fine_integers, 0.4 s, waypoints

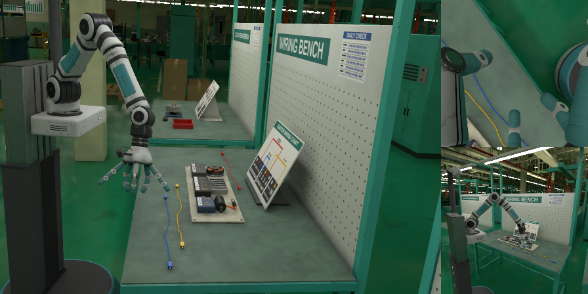R 483 -371 960, -2 -32 -95, -20 93 -31, 83, tips 0 -56 147, 113 -36 129, 27 38 147, -27 38 147, -113 -36 129. Base. Camera 895 -1758 1531, -8 96 -27, 99 10 6
48329,-37110,96032,2977,-30401,4916,8350,0,-5618,14698,11263,-3613,12944,2728,3771,14707,-2726,3771,14708,-11263,-3613,12945,0,0,0

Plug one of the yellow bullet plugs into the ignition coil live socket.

52987,-38660,95245,3391,-30347,6215,5452,0,-3985,14701,11258,-3603,12952,1918,2686,14710,-1917,2685,14710,-11258,-3603,12952,-1,1,0
